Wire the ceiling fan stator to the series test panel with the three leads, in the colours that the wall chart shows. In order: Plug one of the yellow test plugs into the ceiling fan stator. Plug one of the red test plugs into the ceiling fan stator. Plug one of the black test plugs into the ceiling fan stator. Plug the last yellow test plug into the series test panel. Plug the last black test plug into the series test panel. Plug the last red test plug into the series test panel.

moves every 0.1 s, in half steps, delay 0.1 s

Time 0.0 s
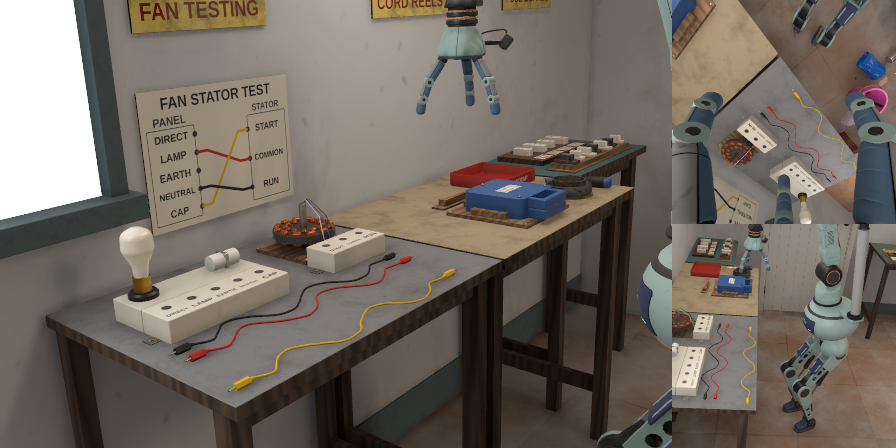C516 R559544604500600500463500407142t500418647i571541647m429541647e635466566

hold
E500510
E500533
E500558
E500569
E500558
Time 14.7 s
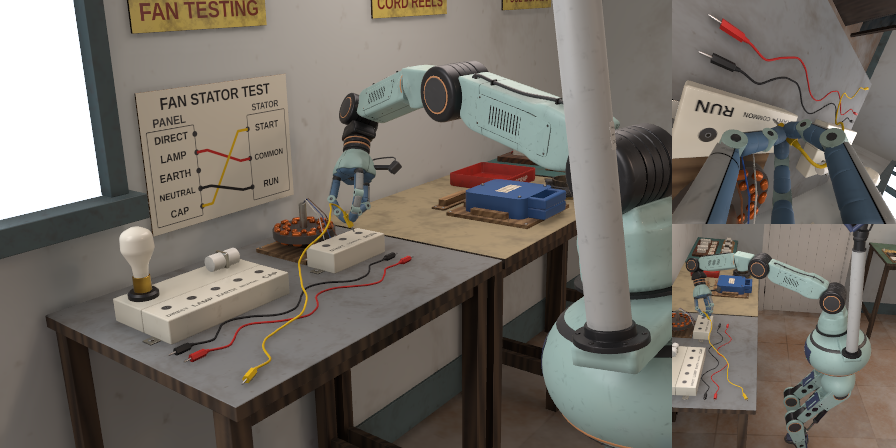C516 R501602620481578440438443446000t500495642i509502644m490502644e554536583

R485504514498496536500
R486506512501496536500
R491508508499498527500
R492508507501498518500
R495508504500498510500
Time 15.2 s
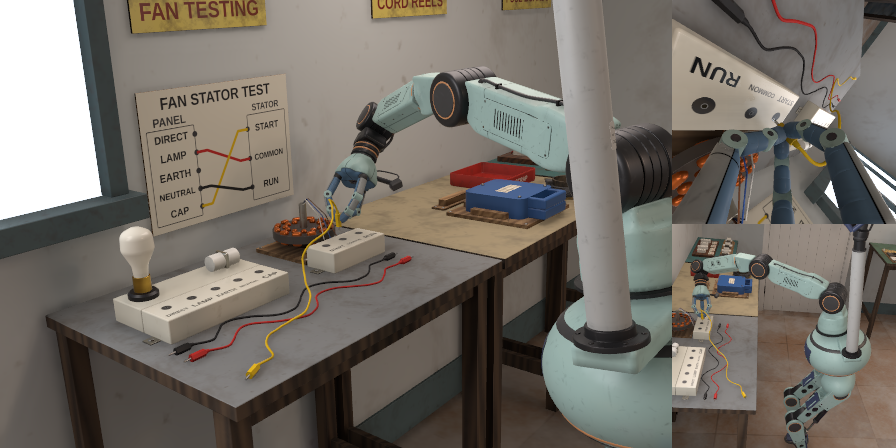C516 R497603623461568438459427445000t500495642i509502644m490502644e557539585

R497504500499500504500
hold
hold
hold
hold
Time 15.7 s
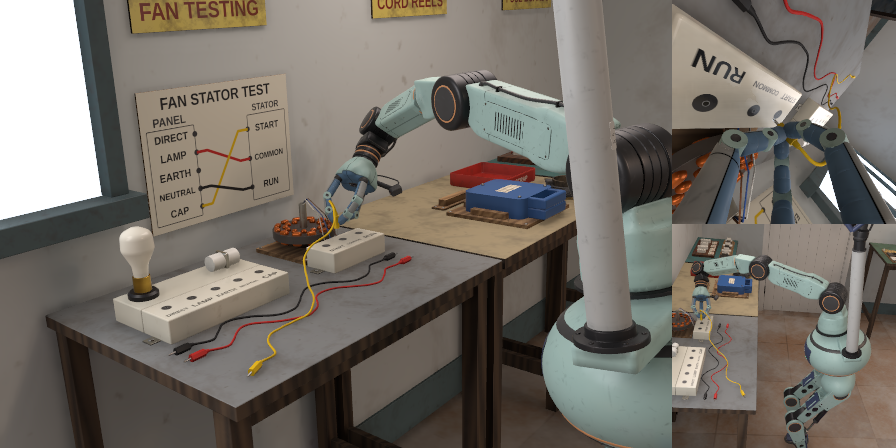C516 R496604623458567438462426445000t500495642i509502644m490502644e557540586

R493502492502498501500i478490484
R484506485
R479508482503498500500
R480508480
R482508481
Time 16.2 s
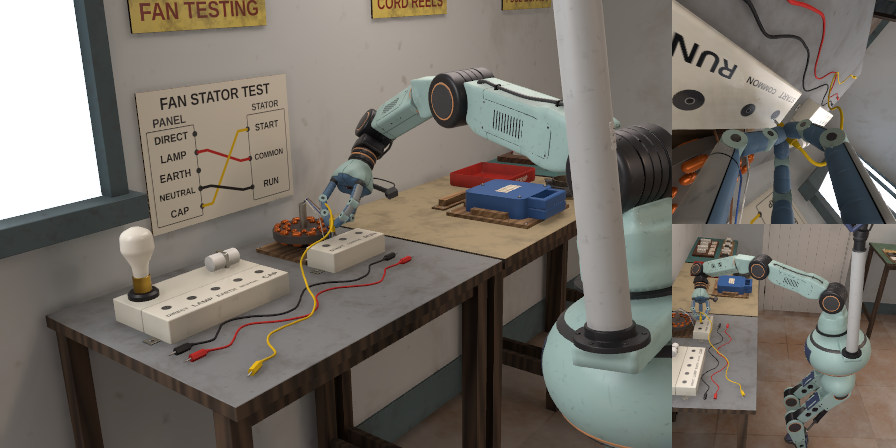C516 R492605620459568439463426443000t500495642i509502644m490502644e555537584

R485510484
R490510493
R498508499
R500508500
R500508500
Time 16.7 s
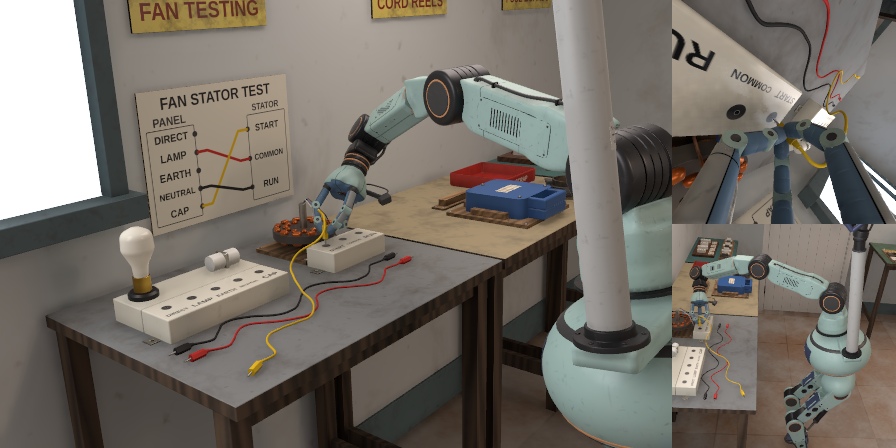C516 R490608617459568439463427443000t500495642i509502644m490502644e553537583

R500510500
R500510500
R500508500
hold
hold
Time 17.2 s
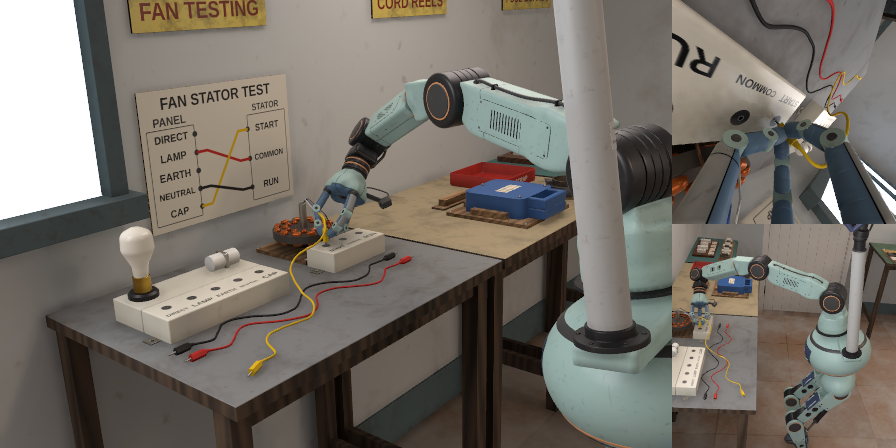C516 R490610617459568439463426443000t500495642i509502644m490502644e553538583

hold
R500504500t500514491i474487480m526488480
R500506500t500520485i467484470m533484470
R500510500t500521483i466483468m534484468
R500512500t500521484m534483468
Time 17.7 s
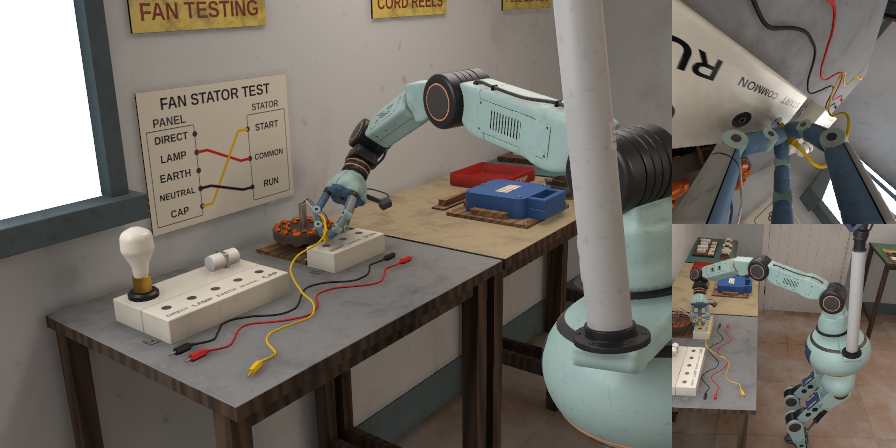C516 R490610617459568439463426443000t500496642i509503644m490503644e553539583

R498514499
R498514499
R498512499t500518486
hold
hold
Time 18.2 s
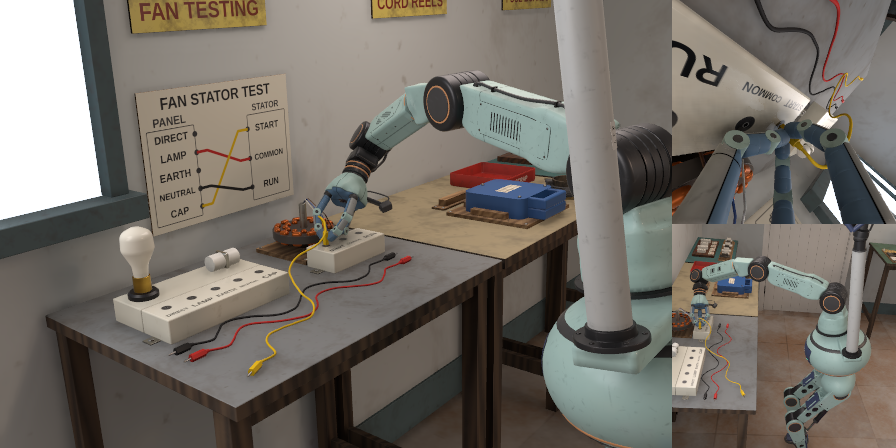C516 R490612617459568439463426443000t500499640i509503644m490503644e553540584

hold
hold
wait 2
Rt500516487i466483468m534483468
R498500499t500508494i475488480m525488480
Rt500492503i493499496m507499496
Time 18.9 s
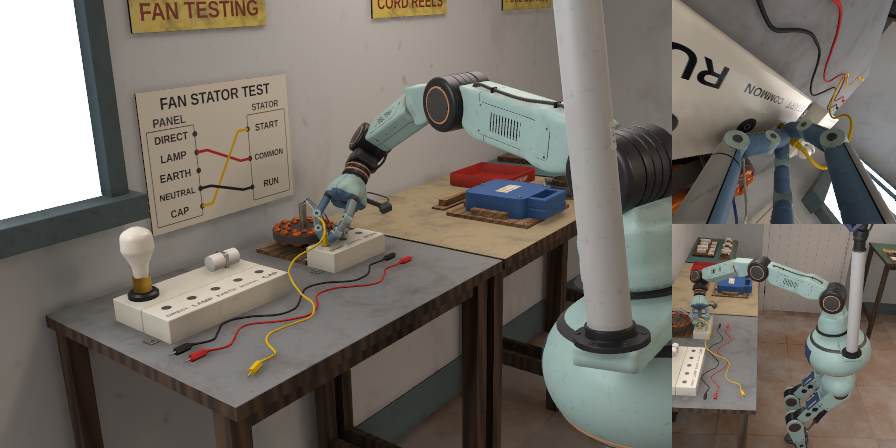C516 R490612617459568439463426443000t500499640i510503644m490502644e553540584

R500498500t500482507i506507502m494507502
R500498500i508508503m492508503
R498496499503500500500t500488504i508508503m492509503
R498492499509500494500t500490504i506505502m494506502
R498486499518500489500t500490504i502501500m498501500
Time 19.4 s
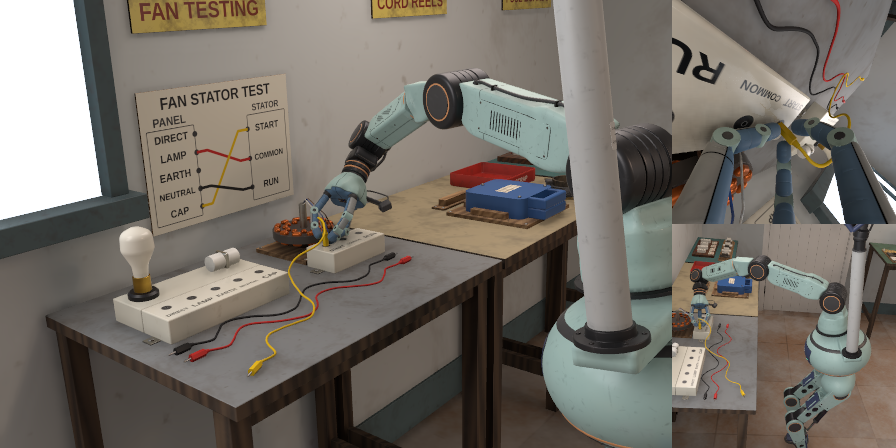C516 R490611617460570441462429441022t500484645i517510647m482511647e553536582

R500482497525500484500t500491503m500499500
R498478496527500481500i499499500
R496478495527500481500t500501500m501499500
R495480494529498482500t500504499
R495482494529498482500
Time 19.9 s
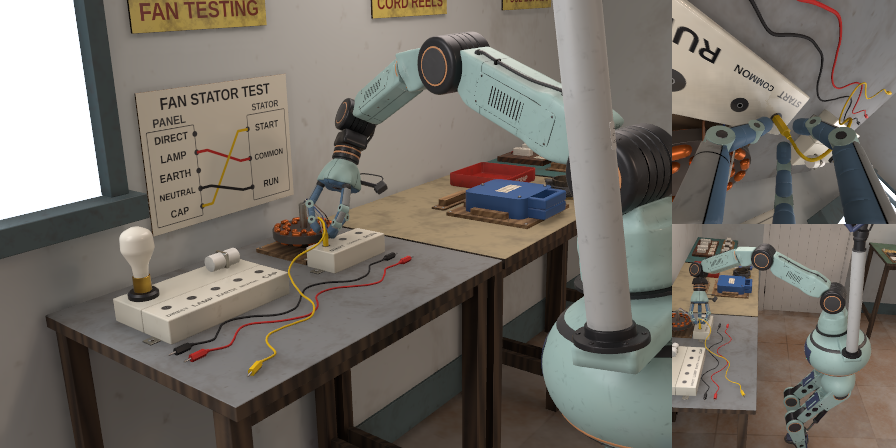C516 R489606617474588461452453426025t500478647i517510647m482510647e550519573

R495484494527500481500
R495488494527500481500
R495490494529500482500
R495492494529500482500
R496494495526500482500
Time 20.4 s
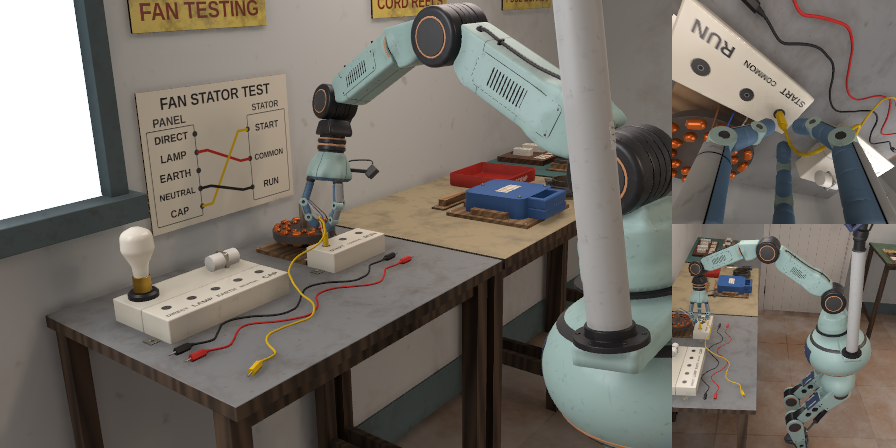C516 R489603616490599486447483417024t500480647i517510647m483510647e546508563

R498496496523500482500
R497498498520500487500
R497500498512500494500
hold
hold
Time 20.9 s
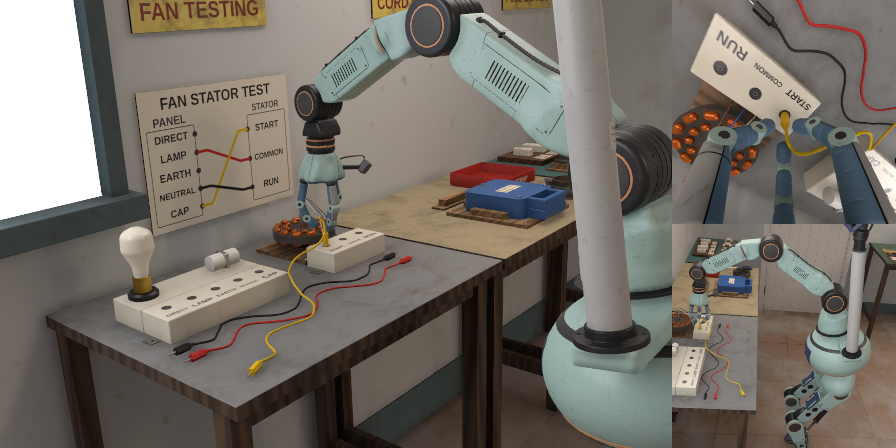C516 R488603615500600500446500416024t500480647i517510647m483510647e544505558

R503510502t500506500i495497500m505497500
R506520502
Rt500506500i495497500m505497500
Rt500506500i495497500m505497500
R500500500t500506500i495497500m505497500
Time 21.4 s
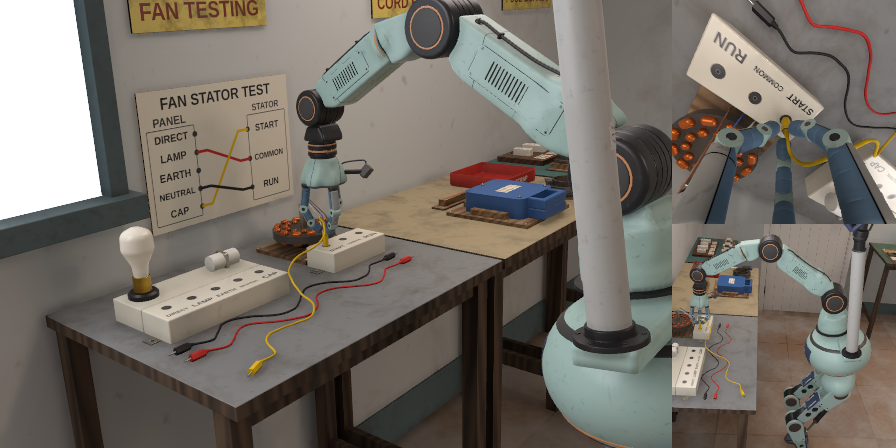C516 R489605616500600500446500416010t500487647i512507647m488507647e544505559

Rt500506500i494497500m505497500
R500502500t500506499i494497499m506497499
Rt500506500i499499499m501500499
R500510500t500504500
R500516500t500513492i480489488m519490488
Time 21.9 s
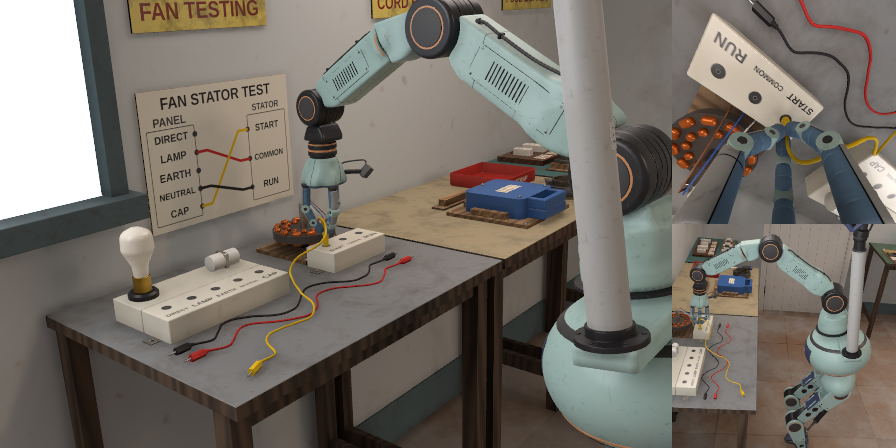C516 R489606616499600500446500416002t500495648i509505648m490505647e543506559

R500520500t500524482i466481472m534481473
R500524500t500531473i459477457m541477458
R502530501500500497500
R502536501
R502538504
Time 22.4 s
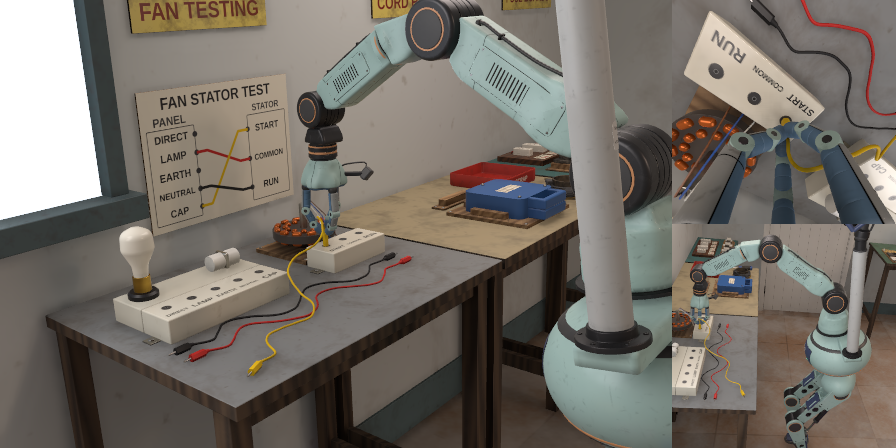C516 R489606616499600500446500416000t500497646i508503647m491503647e543506560

hold
R502538507
R502540507
hold
hold
R502524504t500526478i462480463m538480463
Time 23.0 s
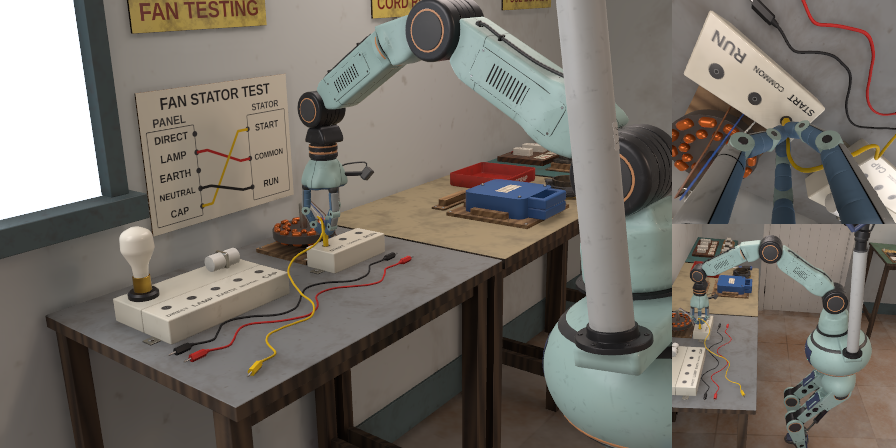C516 R489606616499600500446499416000t500497646i508503647m491504647e543507560

R502512501t500510491i478489483m522489483
R500506500t500489499i502503497m499502497
R500502500t500482502i511508500m490508500
R500498500t500481503i513510501m488509501
R500492497t500489502m490508502
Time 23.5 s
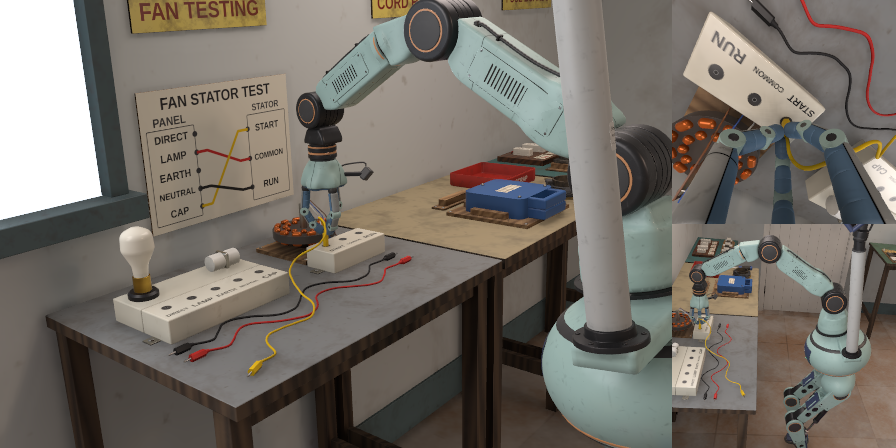C516 R489607616500600500446500416015t500483646i513507645m486507645e543506559

R500486497t500497500i504503500m496502500
R500480500t500501500
R500486500i499499500m501499500
hold
R500500500
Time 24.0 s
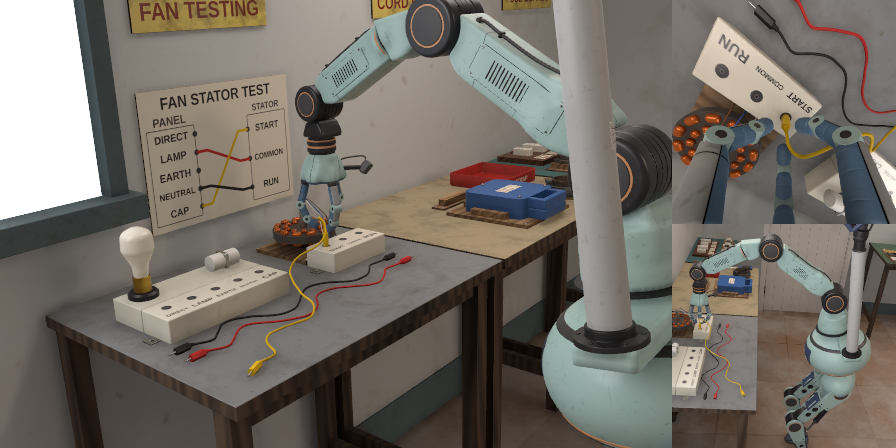C516 R489603616500600500446500416029t500478647i520511646m480511647e544505559

hold
R500498500
R501482498
R505464496
R514456491503502492500
R524460485505506484500
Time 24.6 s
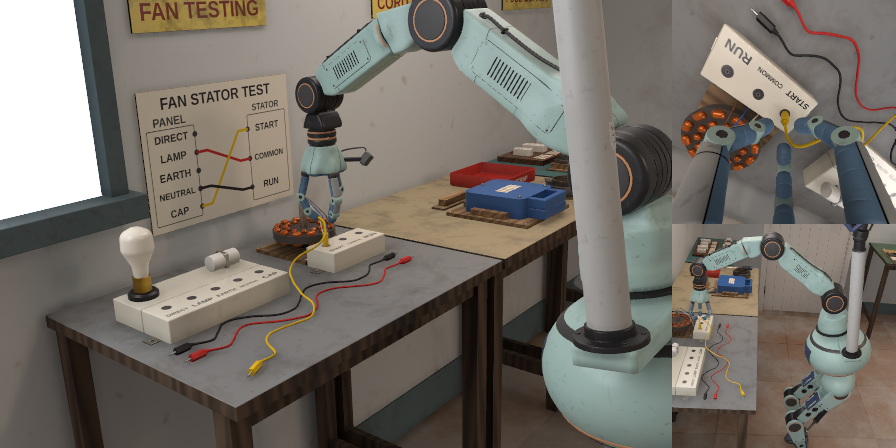C516 R491597615502600501445502416028t500478647i519511646m481511647e545501557

R530474480510510477500
R538490476513512472500
R539502475517510470500
R541512476522510471500
R542518474525508474500
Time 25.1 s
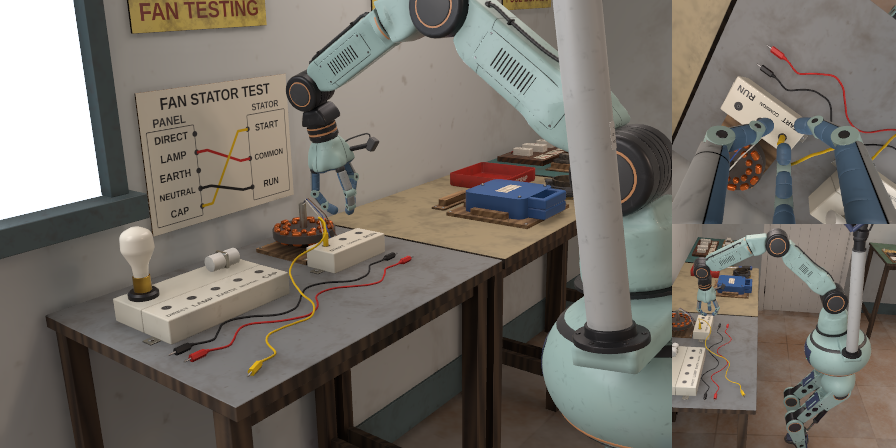C516 R503595608530594516441531425028t500478647i519511646m481511647e544496550

R543522473526506475500
R543526473528502479500
R544530475532500481500
R545536477532498484500
R543540480531496489500
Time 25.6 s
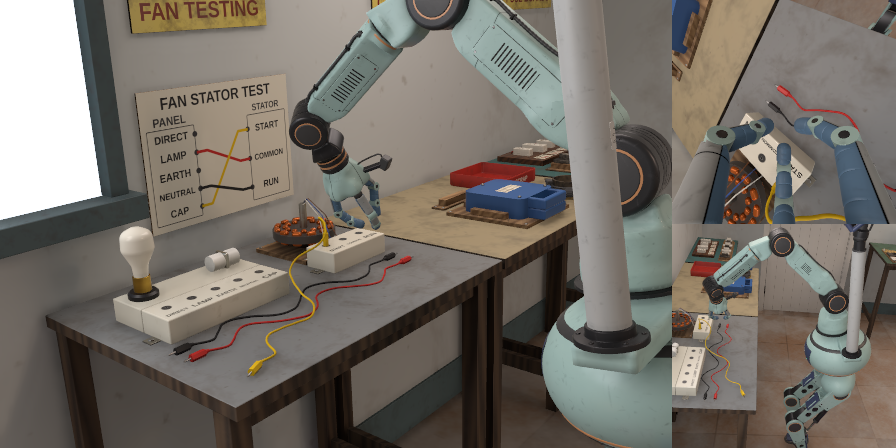C516 R515601603545581538448558438028t500478647i519511646m481511647e542494543

R536538489526494495500
R527532498520494497500
R516520499
hold
hold
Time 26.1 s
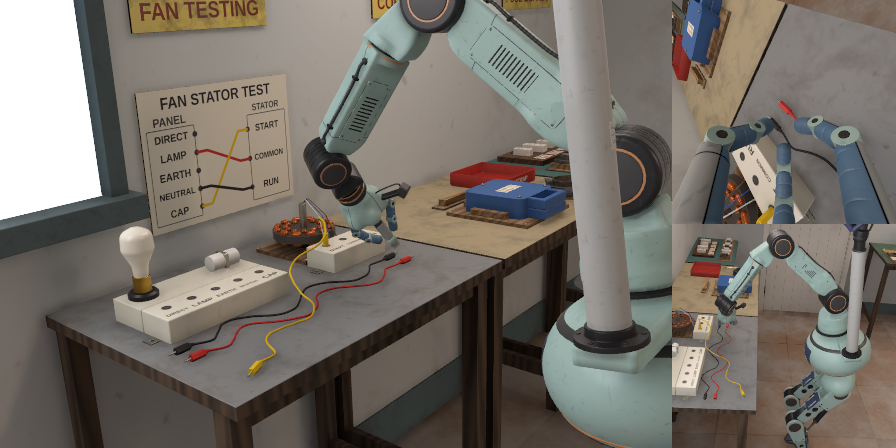C516 R521608602545573552452569445028t500478647i519511646m481511647e540495542

hold
R513504512
R524510525
R530520533500502500500
R532530534
R530538530
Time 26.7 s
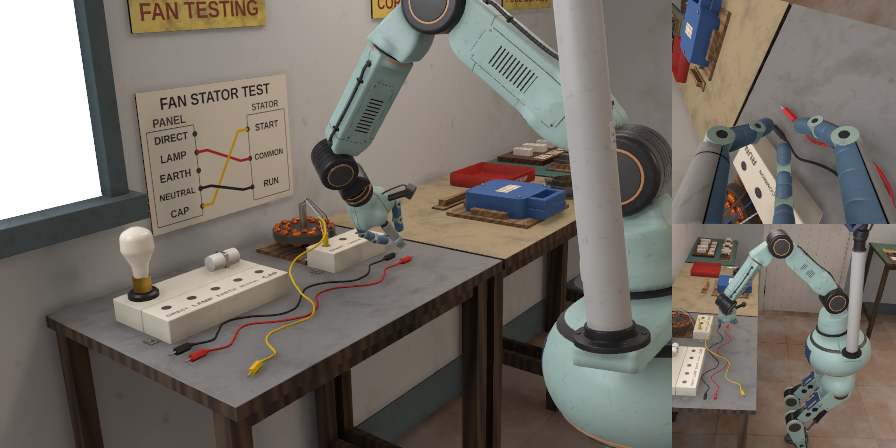C516 R526611607546573551451569446028t500478647i519511646m481511647e541497546

R522542524
R515540516500502500500
R510534510
R506526505
R502518501
